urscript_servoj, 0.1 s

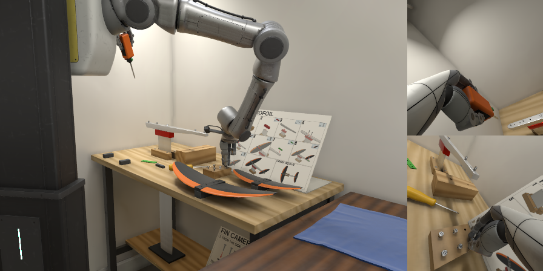R joints 21 79 -83 98 -33 -24 124, 459 -460 53, 5 0 -100, 100 3 5, 3, tips 17 40 135, 26 60 136, 7 58 135, -11 44 69. L joints 117 59 -113 128 30 -48 102, 637 30 553, 38 -9 -92, -82 43 -39, 36, tips 14 -23 134, 25 -74 135, 6 -75 135, -11 -69 131. Torso joints 885. Base. Camera -829 -554 391, 97 14 -17, 15 -99 0
servoj([0.3701, 1.3791, -1.4474, 1.7123, -0.5772, -0.4248, 2.1559]) # right
rq_move(247) # right
set_thumb([0.017, 0.040, 0.135]) # right
set_index([0.026, 0.060, 0.136]) # right
set_middle([0.007, 0.058, 0.135]) # right
set_ring([-0.011, 0.044, 0.069]) # right
servoj([2.0427, 1.0318, -1.9688, 2.2315, 0.5266, -0.8328, 1.7779]) # left
rq_move(167) # left
set_thumb([0.014, -0.023, 0.134]) # left
set_index([0.025, -0.074, 0.135]) # left
set_middle([0.006, -0.075, 0.135]) # left
set_ring([-0.011, -0.069, 0.131]) # left
set_torso([0.885])
set_base([0.000, 0.000, 0.0000])

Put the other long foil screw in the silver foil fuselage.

servoj([0.3867, 1.4116, -1.4588, 1.7568, -0.5484, -0.4356, 2.1368]) # right
rq_move(255) # right
set_thumb([0.017, 0.042, 0.135]) # right
set_index([0.025, 0.058, 0.135]) # right
set_middle([0.007, 0.057, 0.135]) # right
set_ring([-0.011, 0.044, 0.070]) # right
servoj([2.0443, 1.0334, -1.9685, 2.2332, 0.5273, -0.8332, 1.7777]) # left
rq_move(203) # left
set_thumb([0.015, -0.061, 0.121]) # left
set_index([0.024, -0.056, 0.129]) # left
set_middle([0.006, -0.061, 0.130]) # left
set_ring([-0.011, -0.068, 0.131]) # left
set_base([0.000, 0.000, -0.0002])
